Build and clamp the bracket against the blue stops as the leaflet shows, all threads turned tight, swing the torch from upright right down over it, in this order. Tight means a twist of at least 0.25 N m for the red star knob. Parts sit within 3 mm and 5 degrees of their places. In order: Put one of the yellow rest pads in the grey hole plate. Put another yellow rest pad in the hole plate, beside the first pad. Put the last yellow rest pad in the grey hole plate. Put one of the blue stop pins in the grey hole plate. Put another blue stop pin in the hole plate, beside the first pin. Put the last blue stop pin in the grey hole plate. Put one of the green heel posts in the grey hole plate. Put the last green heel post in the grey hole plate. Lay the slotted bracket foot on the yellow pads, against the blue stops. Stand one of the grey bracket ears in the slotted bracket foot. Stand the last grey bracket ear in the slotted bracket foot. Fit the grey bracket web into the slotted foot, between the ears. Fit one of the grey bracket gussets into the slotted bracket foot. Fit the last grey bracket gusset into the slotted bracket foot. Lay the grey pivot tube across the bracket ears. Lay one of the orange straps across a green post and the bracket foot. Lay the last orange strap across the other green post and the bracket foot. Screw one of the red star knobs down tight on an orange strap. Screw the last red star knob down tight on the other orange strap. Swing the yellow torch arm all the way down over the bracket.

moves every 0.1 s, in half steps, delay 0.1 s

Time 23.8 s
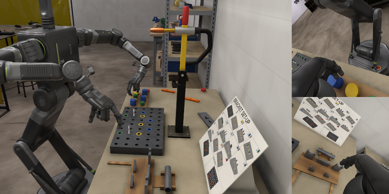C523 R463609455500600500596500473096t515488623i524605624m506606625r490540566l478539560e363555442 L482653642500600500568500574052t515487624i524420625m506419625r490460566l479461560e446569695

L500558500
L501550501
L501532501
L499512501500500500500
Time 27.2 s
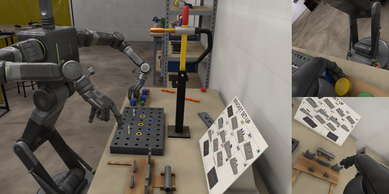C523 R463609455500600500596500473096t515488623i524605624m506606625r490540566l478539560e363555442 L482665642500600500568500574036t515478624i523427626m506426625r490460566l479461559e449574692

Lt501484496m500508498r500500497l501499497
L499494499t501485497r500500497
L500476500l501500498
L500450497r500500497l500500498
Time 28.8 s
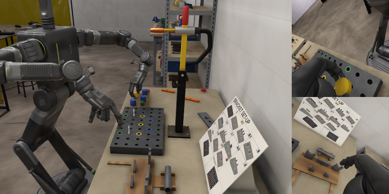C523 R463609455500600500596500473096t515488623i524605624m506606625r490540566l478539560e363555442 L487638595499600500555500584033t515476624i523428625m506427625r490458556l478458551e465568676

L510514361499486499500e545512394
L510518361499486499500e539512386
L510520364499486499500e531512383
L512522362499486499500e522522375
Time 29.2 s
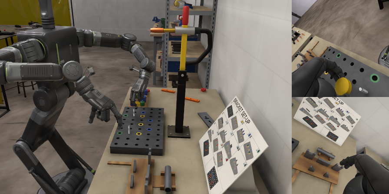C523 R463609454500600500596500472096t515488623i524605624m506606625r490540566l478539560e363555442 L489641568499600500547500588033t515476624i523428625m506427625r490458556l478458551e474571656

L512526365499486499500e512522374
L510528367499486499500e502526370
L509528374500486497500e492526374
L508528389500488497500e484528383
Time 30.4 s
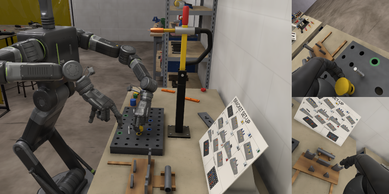C523 R463609455500600500596500473096t515488623i524605624m506606625r490540566l478539560e363555442 L493654526500600500533500595033t515476624i523428625m506427625r490458556l478458551e474581614

L496500504
L495502506
L497506506
L499508504
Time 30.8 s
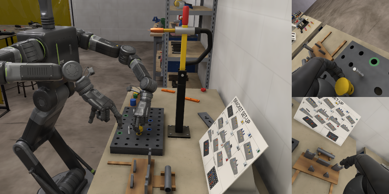C523 R463609454500600500596500472096t515488623i524605624m506606625r490540566l478539560e363555442 L493655526500600500533500594033t515476624i523428625m506427625r490458556l478458551e474582615

L499510501
L497508500
L499508501
L500508503
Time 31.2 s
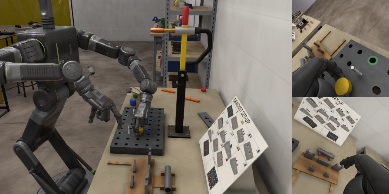C523 R463609454500600500596500473096t515488623i524605624m506606625r490540566l478539560e363555442 L493657526500600500533500594033t515476624i523428625m506427625r490458556l478458551e473583614

L500510503
L497510503
L497510503
L497506503
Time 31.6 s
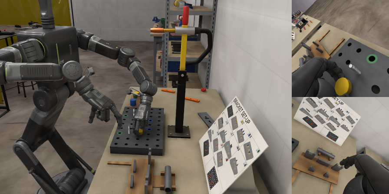C523 R463609454500600500596500473096t515488623i524605624m506606625r490540566l478539560e363555442 L493660526500600500533500595033t515476624i523428625m506427625r490458556l478458551e472585613

L500502503
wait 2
Lt501488497i500506499m500505499
Lt500496500i500502500m500502500
Lt500501500i500499500m500499500
Lt500501500i499499500m500499500
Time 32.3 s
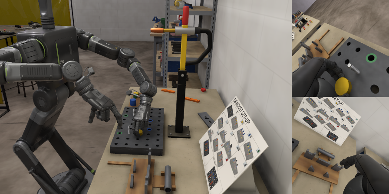C523 R463609454500600500596500473096t515488623i524605624m506606625r490540566l478539560e364555442 L493660526500600500533500594035t515477624i524427625m506426625r490458556l478458551e472586613

Lt500502500i499498500m500498500
Lt500502500i500498500m500498500
Lt500504500i500496500m500496500
hold
Lt500503500i500499500m500499500
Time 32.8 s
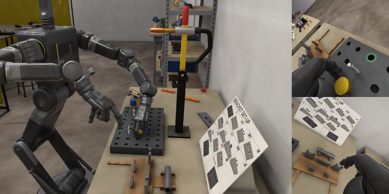C523 R463609454500600500596500473096t515488623i524605624m506606625r490540566l478539560e364555442 L493661526500600500533500594040t515479624i523424625m506424625r490458556l478458551e472586613

L499498501m500502500
Lt500502500m500501500r500500503l501502502
Lt500502500r500501504l501503503
Lr500501503l501502503
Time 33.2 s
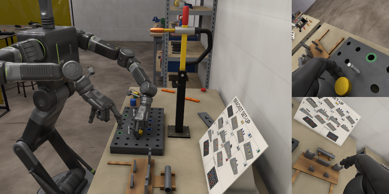C523 R463609454500600500596500473096t515488623i524605624m506606625r490540566l478539560e363555442 L493661526500600500533500595044t515482624i523423625m506423625r490458559l479460553e472586613

Lr500500502
Lr500500502l500500502
hold
L497494503r500500502
L497474503i500499500r500501501l500500501
L499448510499502499500r500501502l500500501
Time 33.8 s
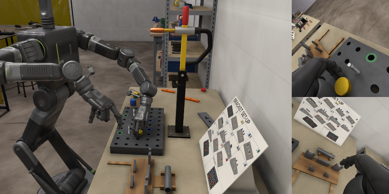C523 R463609454500600500596500473096t515488623i524605624m506606625r490540566l478539560e363555442 L493661526500600500533500594045t515483624i523423625m506423625r490459562l478461556e472586613

L503428541499504499500r500500502l500500502e526452552
L504430581500508500500r500500502e528448581
L508454620501510501500r500500502l501500502e520462610
L507480644500512503500l501500502e508482623
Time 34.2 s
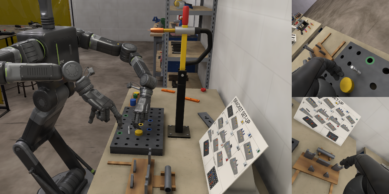C523 R463609454500600500596500473096t515488623i524605624m506606625r490540566l478539560e363555442 L493650532501600500535500594045t515483624i523423625m506423625r490459564l478461558e476578622

L509502657500514500500r500500502
L509506657500514500500l500500501
L507508655501516501500
L507506655501514501500e471498610
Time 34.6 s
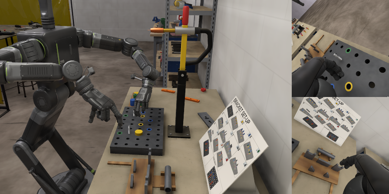C523 R463609455500600500596500473096t515488623i524605624m506606625r490540566l478539560e363555442 L495648563501600500544500590045t515483624i523423625m506423625r490459566l479461560e474576652

L507506655500514500500e466492603
L507506655500514500500e463492594
L509508657500514503500e460492586
L510506655501514501500
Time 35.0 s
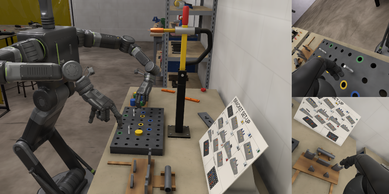C523 R463609454500600500596500473096t515488623i524605624m506606625r490540566l478539560e363555442 L496650588501600500551500586045t515483624i523423625m506423625r490459566l479461560e469575666

L509508657501514501500
L507506653500514500500
L509506654500514500500e459490555
L509506654500514500500e466488545
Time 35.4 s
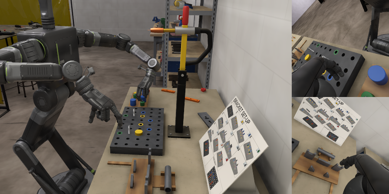C523 R463609455500600500596500473096t515488623i524605624m506606625r490540566l478539560e363555442 L497651617500600499558500581045t515483624i523423625m506423625r490459566l479461560e460574681

L508506648501514501500e470490535
L507506638501514501500e479496525
L506502610503510500500
L505502582501508499500
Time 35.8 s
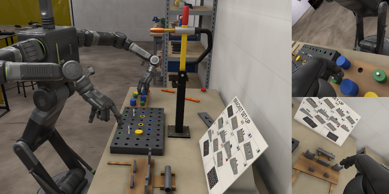C523 R463609455500600500596500473096t515488623i524605624m506606625r490540566l478539560e363555442 L499653648500600499566501575045t515483624i523423625m506423625r490459566l479461560e453572689

L504500542
L500500517
hold
hold
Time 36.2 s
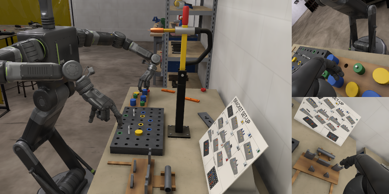C523 R463609455500600500596500473096t515488623i524605624m506606625r490540566l478539560e363555442 L499653656501600499568500573045t515483624i523423625m506423625r490459566l479461560e452572690

hold
L499516499501500501500
L499532499
L497546500501500501500
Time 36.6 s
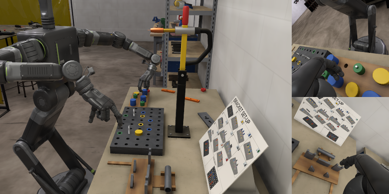C523 R463609455500600500596500473096t515488623i524605624m506606625r490540566l478539560e363555442 L499655656500600500568500573045t515483624i523423625m506423625r490459566l479461560e453574688

L497544500
L497542500
L499534499t500497500i500503500m500502500
L499522499t500495500i500505500m500505500
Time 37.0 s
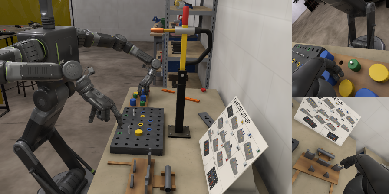C523 R463609455500600500596500473096t515488623i524605624m506606625r490540566l478539560e363555442 L499663656500600500568500573045t515483624i523423625m506423625r490459566l479461560e454578686

hold
Lt500496500i500505500m500504500
Lt500496500i500505500m500505500
Lt500501500i500505500m500502500
Lt500497499i500501499
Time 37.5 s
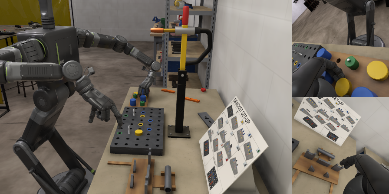C523 R463609455500600500596500473096t515488623i524605624m506606625r490540566l478539560e363555442 L499665656500600500568500573036t515479625i523428626m506428625r490459566l479461560e455579685

Lt501489498i500503499m500503499r500500498l500499498
Lt502481496i499505499m500506498r500500497l501500497
Li499507499m500507498
L500494500t501483496i499509498m500509497r500500497l501499497
